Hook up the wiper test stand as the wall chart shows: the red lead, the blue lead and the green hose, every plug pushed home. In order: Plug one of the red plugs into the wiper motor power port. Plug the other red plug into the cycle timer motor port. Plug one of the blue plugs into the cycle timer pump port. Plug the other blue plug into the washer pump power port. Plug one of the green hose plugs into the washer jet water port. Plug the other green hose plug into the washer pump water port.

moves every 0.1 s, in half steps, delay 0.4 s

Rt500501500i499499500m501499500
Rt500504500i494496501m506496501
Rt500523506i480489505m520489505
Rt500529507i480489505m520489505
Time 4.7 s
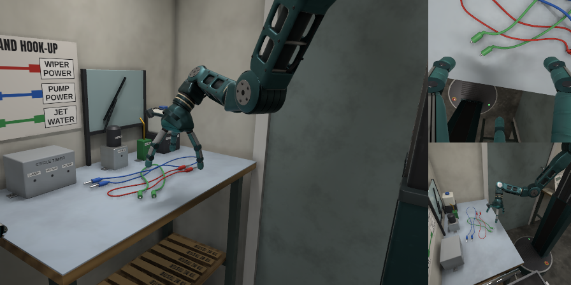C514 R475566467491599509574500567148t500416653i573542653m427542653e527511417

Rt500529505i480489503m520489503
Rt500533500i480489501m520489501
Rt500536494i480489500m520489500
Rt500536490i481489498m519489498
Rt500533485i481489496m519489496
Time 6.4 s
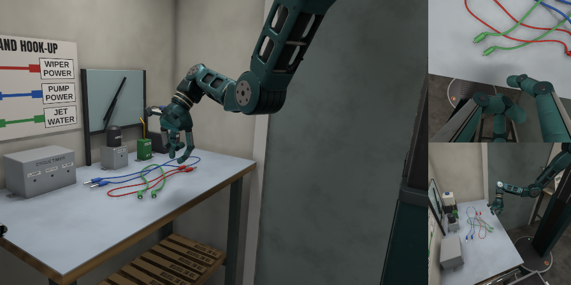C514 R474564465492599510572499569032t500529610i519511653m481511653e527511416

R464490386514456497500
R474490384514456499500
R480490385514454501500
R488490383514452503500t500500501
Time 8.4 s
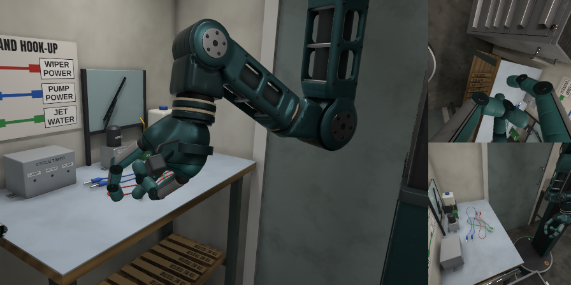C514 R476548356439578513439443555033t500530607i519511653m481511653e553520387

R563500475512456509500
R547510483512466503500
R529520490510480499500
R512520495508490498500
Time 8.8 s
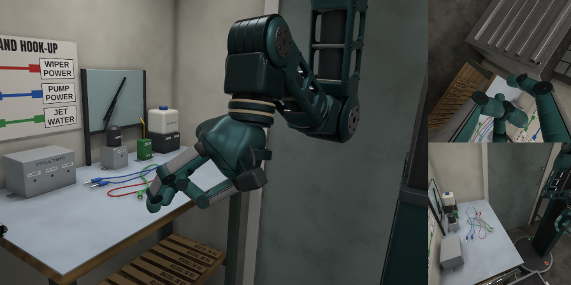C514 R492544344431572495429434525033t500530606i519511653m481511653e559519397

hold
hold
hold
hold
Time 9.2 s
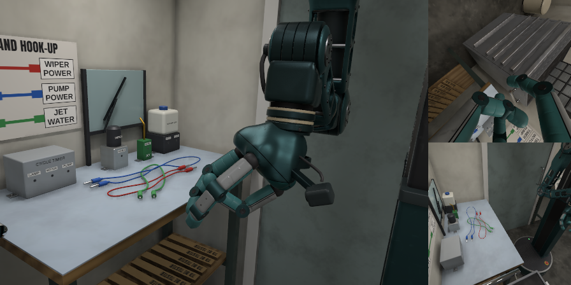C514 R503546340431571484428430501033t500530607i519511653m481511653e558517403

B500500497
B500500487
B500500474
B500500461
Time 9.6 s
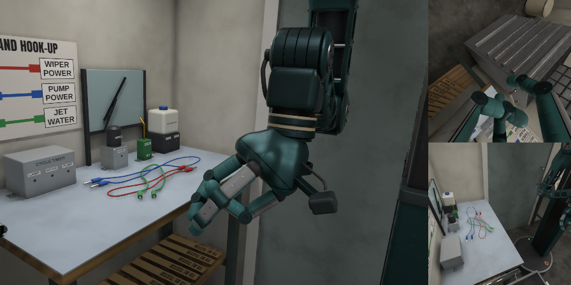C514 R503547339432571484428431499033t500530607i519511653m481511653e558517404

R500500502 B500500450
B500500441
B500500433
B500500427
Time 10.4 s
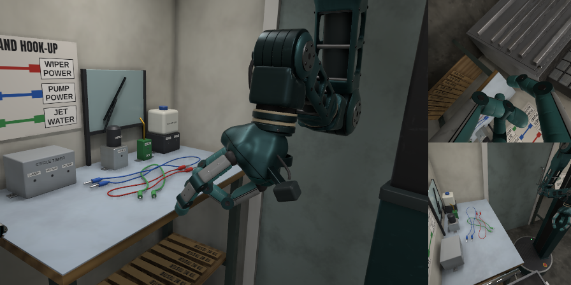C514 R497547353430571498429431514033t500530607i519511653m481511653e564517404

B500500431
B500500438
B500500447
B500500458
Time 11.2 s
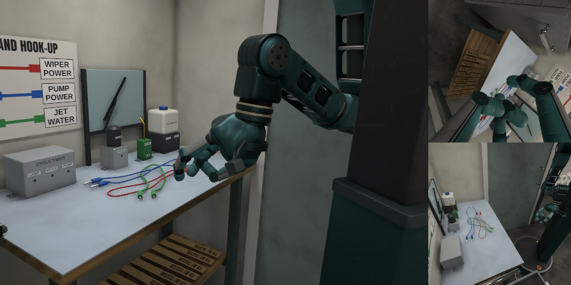C514 R495547382435571527441431541033t500530607i519511653m481511653e577517402

B520500502
B533500503
B544500504
B553500504
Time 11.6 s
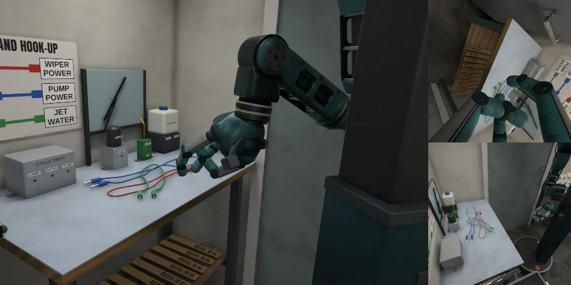C514 R496547386437571531443431545033t500530606i519511653m481511653e579517401

B560500504
B564500505
B566500505
B565500505
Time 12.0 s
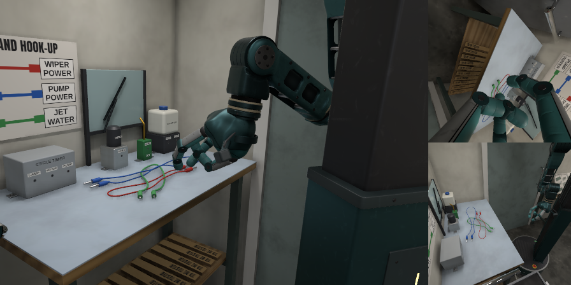C514 R492547397437571530443430544033t500530607i519511653m481511653e574517413

B562500505
B557501504
B550500503
B540500501
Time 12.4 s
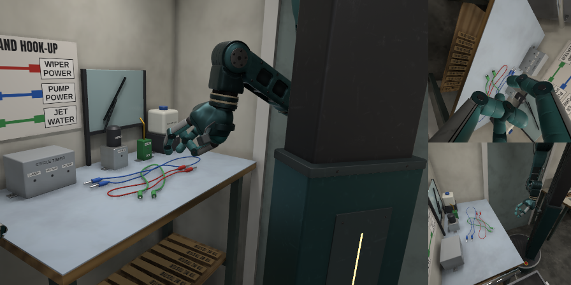C514 R483547422436571529443431544033t500530607i519511653m481511653e565517439

B529500502
B517500502
hold
hold
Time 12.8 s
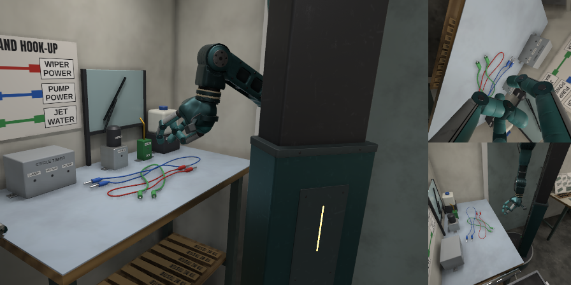C514 R474548445436571528442431543033t500530606i519511653m481511653e557517462

hold
hold
hold
hold
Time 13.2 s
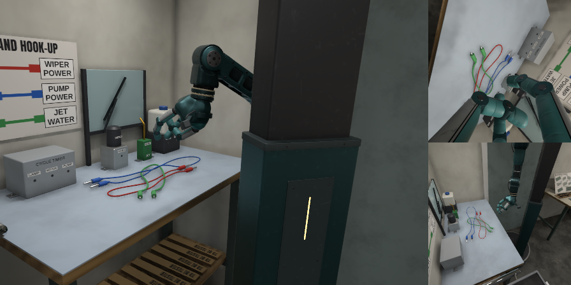C514 R471548453436572528442431543033t500530607i519511653m481511653e554517470

hold
hold
hold
hold
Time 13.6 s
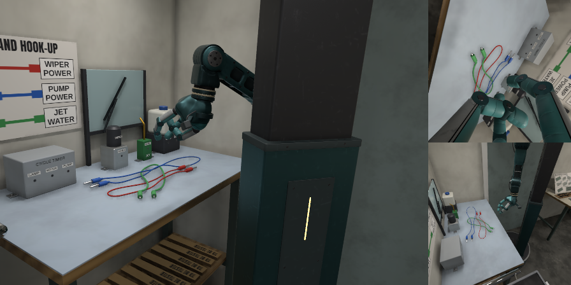C514 R472547452436571528442431543033t500530606i519511653m481511653e554517470

hold
R500506502e500506500
R500520500e500520500
R500538500e500534500
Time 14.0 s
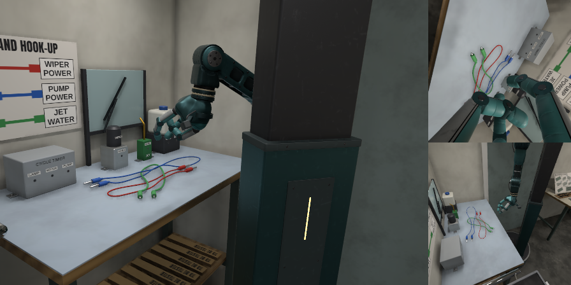C514 R472547452436571528442431543033t500530607i519511653m481511653e554517470

R500550500e502542502
R500554500e504542502
R500546500e502542502
R500540500e500542500
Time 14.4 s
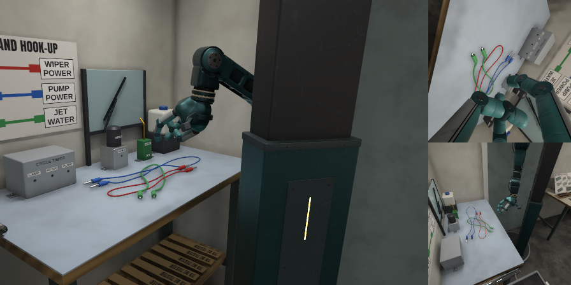C514 R472549452436571528442431543033t500530606i519511653m481511653e554519470

R500540500e500542500
R500540500e500542500
R500534500e498542498
R500520500e494534498
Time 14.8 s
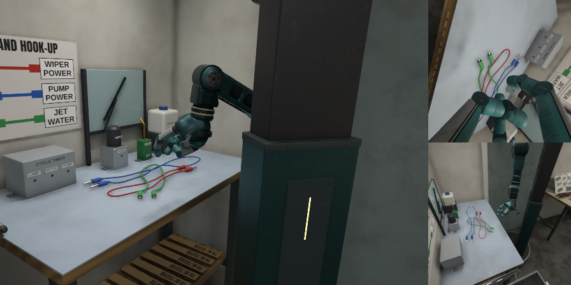C514 R472560452436571528442431543033t500530607i519511653m481511653e555528470

R500506500
hold
hold
hold
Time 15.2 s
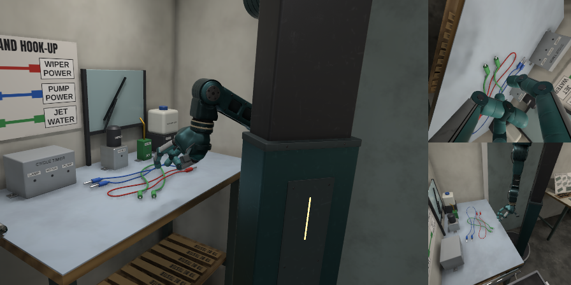C514 R472568452436571528442431543033t500530607i519511653m481511653e554537470

R500502502500502500500
R501502514500510500500
R500502530500522498500
R499504550498536498500
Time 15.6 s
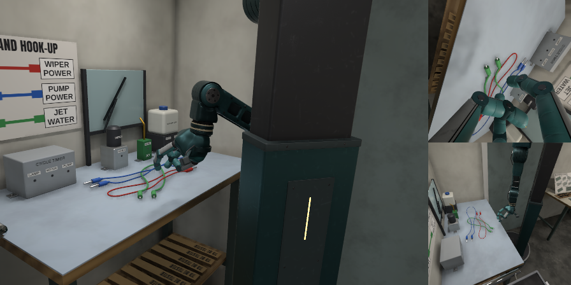C514 R472569452436571528442431543033t500530606i519511653m481511653e554539470

R496508566498546498500
R498508576498552498500
R498508578498554500500
R496510578498556500500
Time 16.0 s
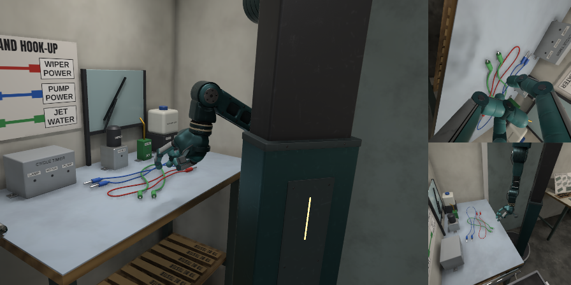C514 R472569456440572535447431549033t500530607i519511653m481511653e554539469

R496510578498556498500
R496510580498554498500
R496510580500554500500
R494512580500554500500
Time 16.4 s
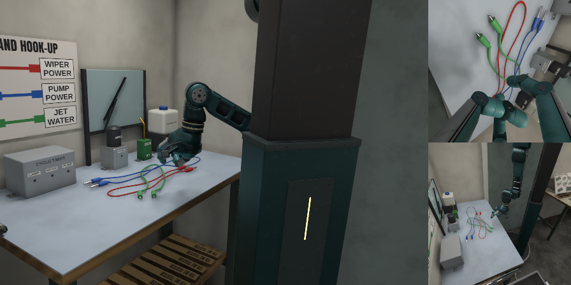C514 R472571473458573553469433567033t500530606i519511653m481511653e553540464

R494512582498554498500
R494514582496554496500
R496514582496554494500
R495516584496554492500
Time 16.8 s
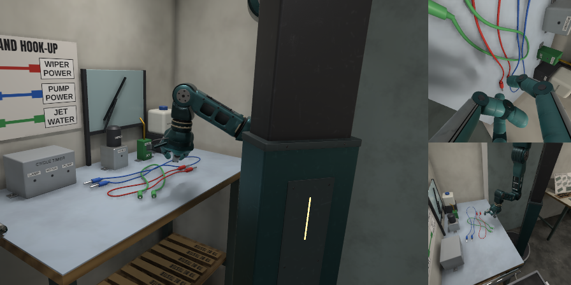C514 R472574491483574565498434575033t500530607i519511653m481511653e544541459

R494518582497552490500
R494520576496548492500
R496522568496542494500
R497524550498530496500
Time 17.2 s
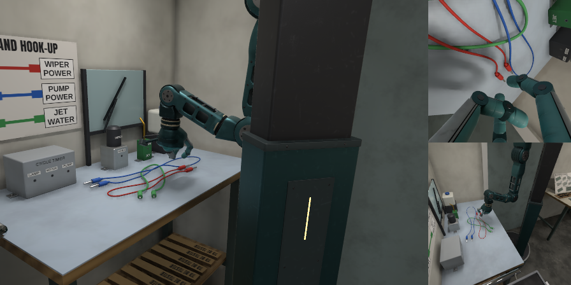C514 R472576506508576564522436574033t500530606i519511653m481511653e530542462

R498524530500518498500
R499514514500508500500
hold
hold
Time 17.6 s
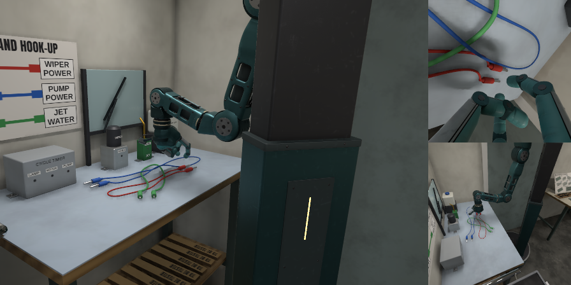C514 R472582524537577552545436562033t500530607i519511653m481511653e516539471

hold
R493506482
R488514463
R487518453
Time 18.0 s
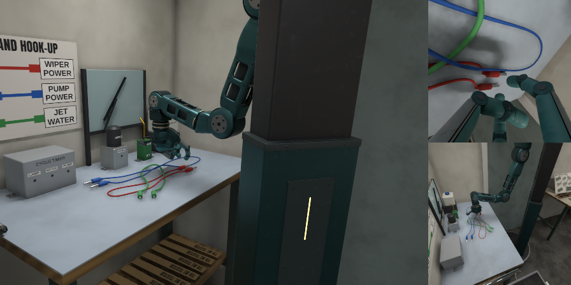C514 R472584526540577550548436560033t500530607i519511653m481511653e513538474

R486522455
R490526471
R495528490
R496522508
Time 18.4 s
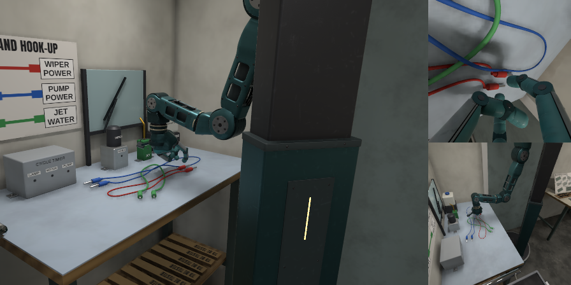C514 R470586522540577550548436560033t500530606i519511653m481511653e513538472

R495514518
R499508524
R501506526500498500500
R505504524
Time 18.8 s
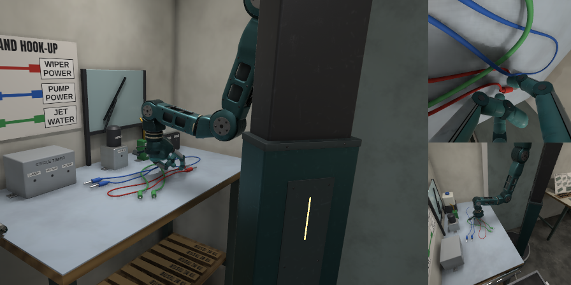C514 R468591517540576550548435560033t500530607i519511653m481511653e513539470

R509502523
R513502519
R511500515
R508500508
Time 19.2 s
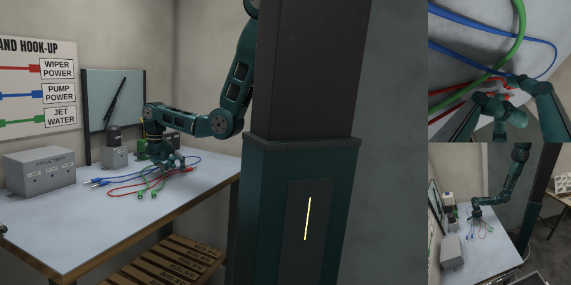C514 R468593522540577550547436560033t500530606i519511653m481511653e512538472

hold
hold
R500500500
hold
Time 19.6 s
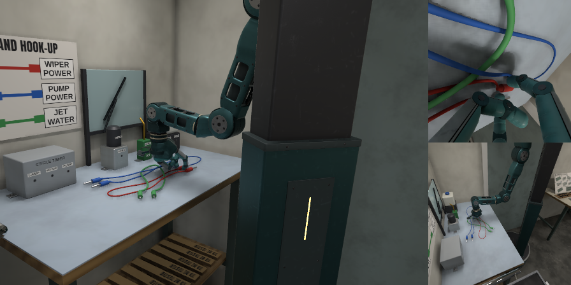C514 R470593525540577550547436560033t500530607i519511653m481511653e513538473

R500502500
R500504500
hold
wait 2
Ri488493497m513493497
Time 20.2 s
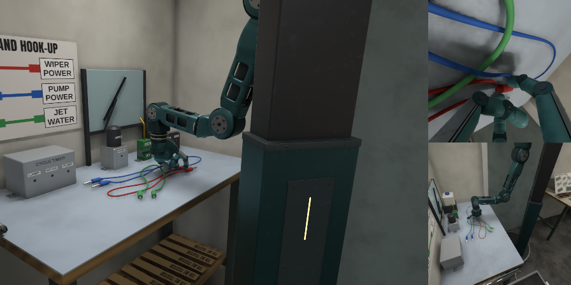C514 R471594525540577550547436560033t500530607i519511653m481511653e513538473

Ri483490491m517490491
Ri483490491m517490491
Ri484490490m517490490
Ri484491490m516491490
hold
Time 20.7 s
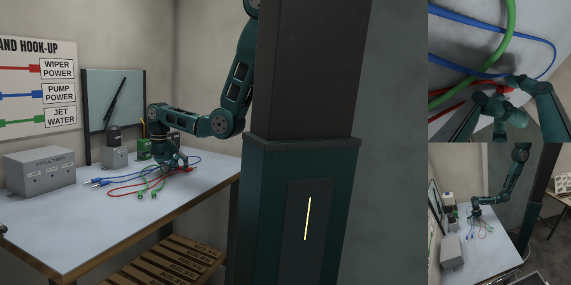C514 R471594525540576550547436560030t500530606i517510653m483510653e513538473

hold
Rt500499499
Rt500499498
hold
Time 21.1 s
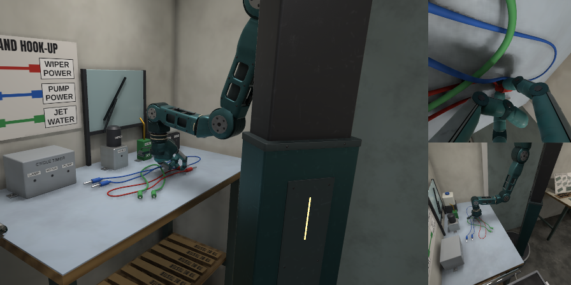C514 R471594526540576551547436560022t500530607i513507651m488507651e513538473

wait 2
R498478498500496500500
R494454496500488502500
R485446489500472502500
R477452481502454500500
R473460479502446500500
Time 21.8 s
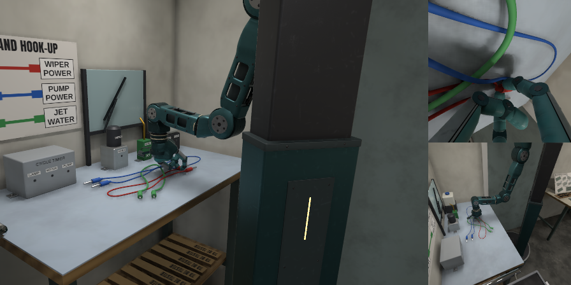C514 R471594525540576551547436560022t500529605i513507651m488507651e513538473

R473468481502444500500
R473476481502446502500
R471480482504446504500
R471484484506446504500
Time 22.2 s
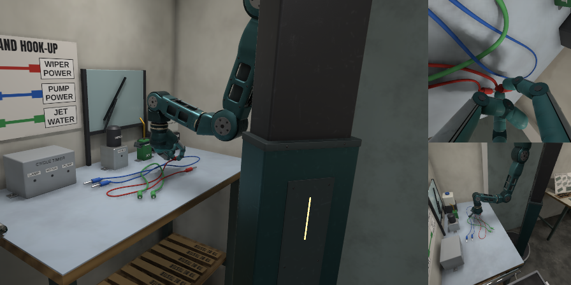C514 R466583523525576559531436570022t500529605i513507651m488507651e515539471

R471484484506444504500
R471486484506444502500
R469488486504444502500
R467492488504446500500
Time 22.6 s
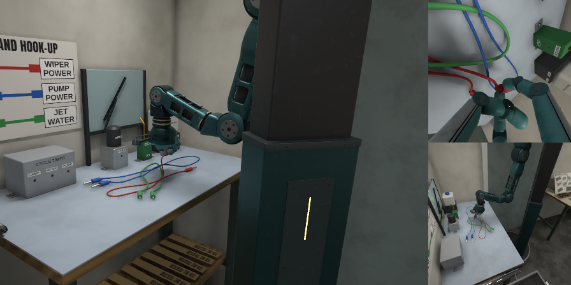C514 R459578519497575566503434575022t500529605i512507651m488507651e519540468

R466492490506446500500
R464494492506444498500
R462494492504444498500
R460496496502448498500
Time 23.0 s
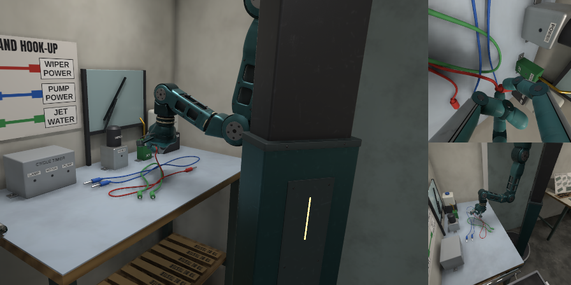C514 R452575516469573561474431568022t500529605i512507651m488507651e522541466

R460500498502454496500
R464504502502466496500
R472506504500478496500
R484502505
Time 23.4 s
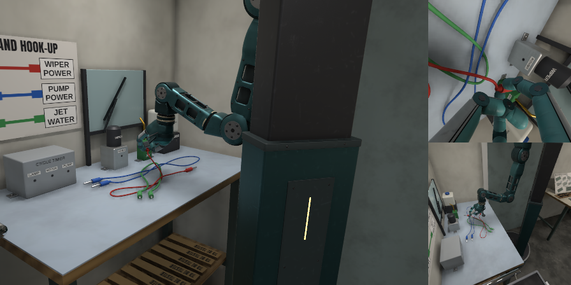C514 R444573514447571547449430549022t500529605i512507651m488507651e521541467

R496500502
hold
R502500498500500500500
hold
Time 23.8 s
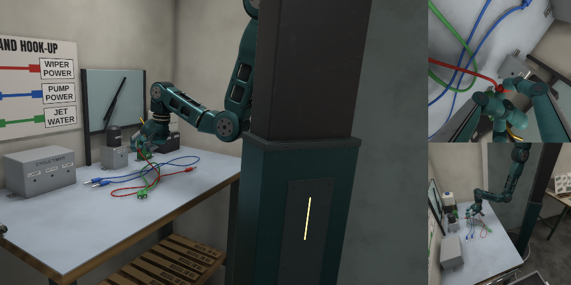C514 R436574514440572534437431536022t500529605i512507651m488507651e516539470

R498502500
R496518500498500496500
R492534500496502494500
R486540503496502494500
R482536505496502496500
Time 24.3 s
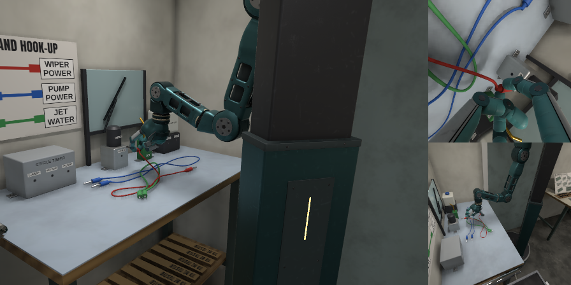C514 R436574514440572534437431536022t500529605i512507651m488507651e515539471

R482522507
R486508507500500498500
R488500507
R488500507
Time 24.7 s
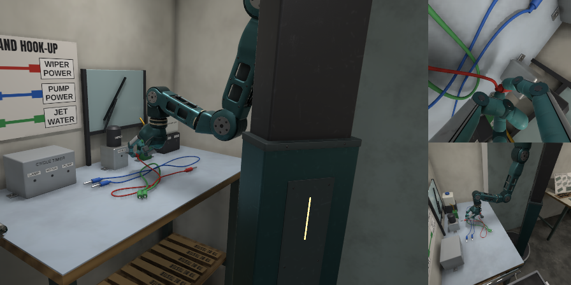C514 R435580514443575533435434538022t500529605i512507651m488507651e513539471

R488500507
R490498507
R494500504
hold
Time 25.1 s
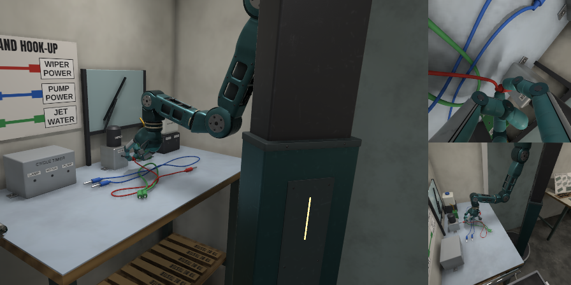C514 R431583516444576533434435539022t500529605i512507651m488507651e510537473

hold
hold
R494498504
R488498507
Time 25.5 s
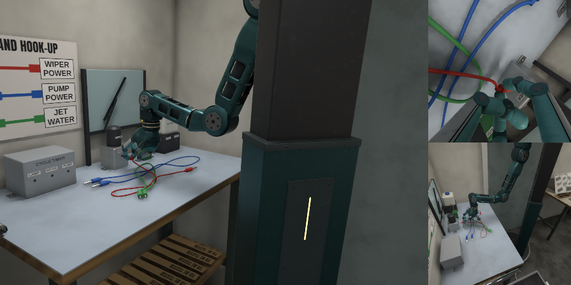C514 R429583517444576533434435539022t500529605i512507651m488507651e508537474

R485498509
R481498509
R479498511
R481498511
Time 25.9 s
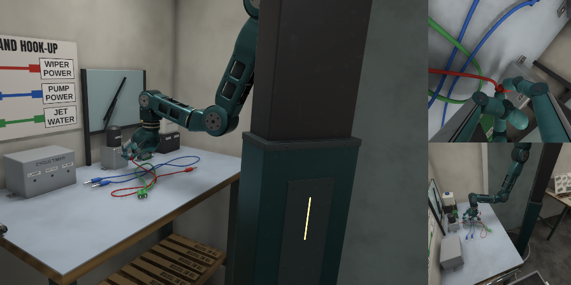C514 R429583517444576533434435539022t500529605i512507651m488507651e507536475

R479496513
R475496515t500500499
R471496516
R471498516t500500501
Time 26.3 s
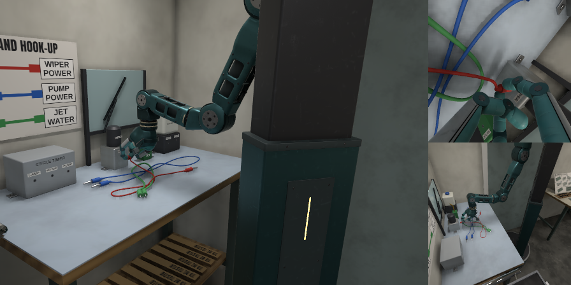C514 R427583518445577533434436539021t500529605i512507650m488507650e505535476

R477498513
hold
Rt500501502
hold
